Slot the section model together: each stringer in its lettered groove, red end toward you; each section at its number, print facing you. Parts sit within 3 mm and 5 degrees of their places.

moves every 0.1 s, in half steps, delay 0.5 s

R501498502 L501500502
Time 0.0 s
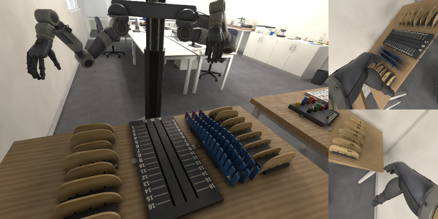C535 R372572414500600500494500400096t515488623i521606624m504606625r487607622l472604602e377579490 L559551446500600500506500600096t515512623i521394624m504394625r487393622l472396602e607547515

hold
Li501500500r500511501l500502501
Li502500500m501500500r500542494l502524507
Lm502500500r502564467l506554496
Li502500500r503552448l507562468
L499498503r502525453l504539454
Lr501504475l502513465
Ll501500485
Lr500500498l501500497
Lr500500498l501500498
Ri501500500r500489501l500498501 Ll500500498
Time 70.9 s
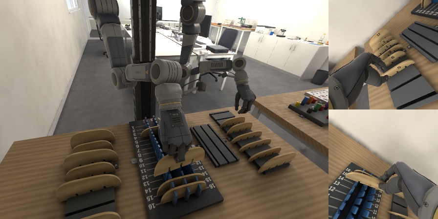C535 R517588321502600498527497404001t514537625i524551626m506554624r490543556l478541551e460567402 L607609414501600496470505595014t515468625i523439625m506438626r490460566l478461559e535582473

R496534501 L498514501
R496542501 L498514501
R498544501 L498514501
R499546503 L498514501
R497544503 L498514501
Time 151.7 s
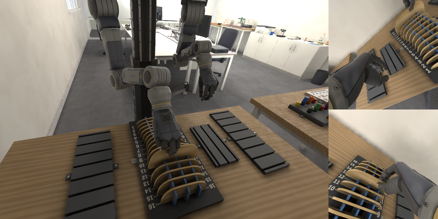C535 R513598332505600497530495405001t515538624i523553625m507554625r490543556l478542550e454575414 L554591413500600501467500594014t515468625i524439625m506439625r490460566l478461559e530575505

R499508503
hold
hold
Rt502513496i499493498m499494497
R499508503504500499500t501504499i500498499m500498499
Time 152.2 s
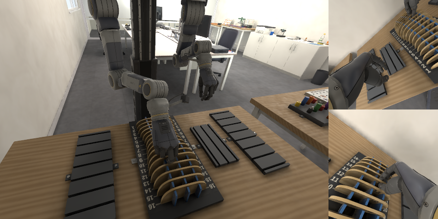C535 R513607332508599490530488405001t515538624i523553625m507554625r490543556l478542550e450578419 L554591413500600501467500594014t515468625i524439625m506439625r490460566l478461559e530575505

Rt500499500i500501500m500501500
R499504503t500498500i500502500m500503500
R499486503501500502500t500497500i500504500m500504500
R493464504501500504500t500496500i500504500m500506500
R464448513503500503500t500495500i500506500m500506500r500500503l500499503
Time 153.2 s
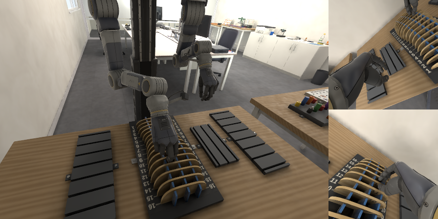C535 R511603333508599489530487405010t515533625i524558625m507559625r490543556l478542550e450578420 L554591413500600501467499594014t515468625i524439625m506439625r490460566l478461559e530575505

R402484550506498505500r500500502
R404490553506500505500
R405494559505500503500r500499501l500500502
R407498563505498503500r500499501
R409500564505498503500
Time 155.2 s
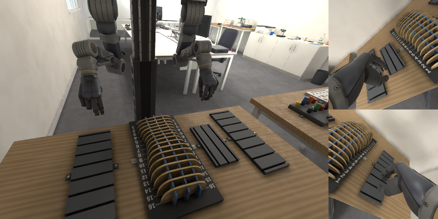C535 R441591373500600500534500406015t515532625i524562626m506562626r490540566l479539560e434577463 L554591413500600501467500594014t515468625i524439625m506439625r490460566l478461559e530575505

hold
hold
hold
hold
hold
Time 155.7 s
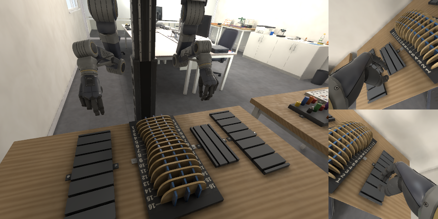C535 R441591373500600500534500406015t515532625i524562626m506562626r490540566l479539560e434577463 L554591413500600501467500594014t515468625i524439625m506439625r490460566l478461559e530575505

done
